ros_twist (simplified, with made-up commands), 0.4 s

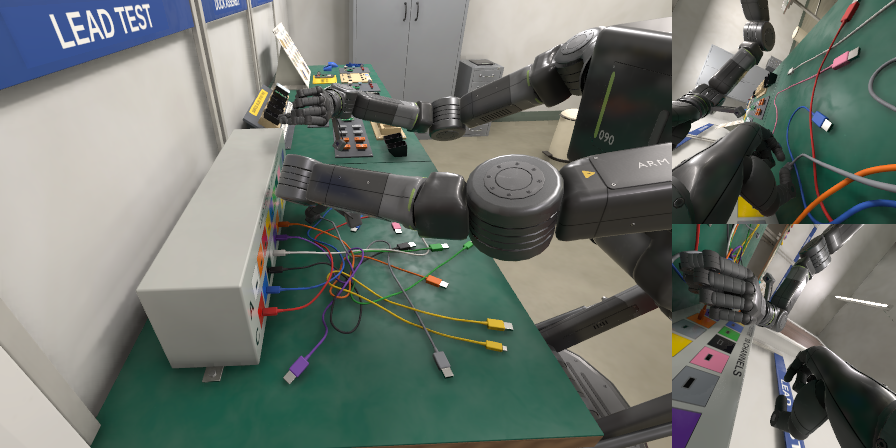R 658 -193 207, 90 44 2, -43 87 23, 10, tips 17 29 107, 17 65 108, 6 44 74, -10 40 66, -21 40 60. L 594 -140 14, 27 -38 -89, 56 81 -18, 3, tips 18 -33 105, 18 -59 107, 6 -44 73, -10 -40 66, -21 -39 59. Base. Camera 569 512 431, -2 -83 -56, -100 4 -2

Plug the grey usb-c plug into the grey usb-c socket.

right_twist: {linear: {x: 0.000, y: 0.000, z: 0.000}, angular: {x: 0.00, y: 0.00, z: 0.00}}
right_gripper: {position: 0.011}
right_thumb: {thumb_x: 0.000, thumb_y: 0.000, thumb_z: 0.000}
right_index: {index_x: 0.000, index_y: 0.000, index_z: 0.000}
right_middle: {middle_x: 0.000, middle_y: 0.000, middle_z: 0.000}
right_ring: {ring_x: 0.000, ring_y: 0.000, ring_z: 0.000}
right_little: {little_x: 0.000, little_y: 0.000, little_z: 0.000}
left_twist: {linear: {x: -0.008, y: 0.006, z: -0.001}, angular: {x: -0.22, y: 0.18, z: 0.01}}
left_gripper: {position: 0.005}
left_thumb: {thumb_x: 0.000, thumb_y: 0.011, thumb_z: 0.005}
left_index: {index_x: -0.002, index_y: -0.016, index_z: 0.006}
left_middle: {middle_x: -0.001, middle_y: 0.000, middle_z: 0.006}
left_ring: {ring_x: 0.000, ring_y: 0.000, ring_z: 0.004}
left_little: {little_x: 0.000, little_y: 0.000, little_z: 0.004}
cmd_vel: {linear: {x: 0.000, y: 0.000}, angular: {z: 0.000}}
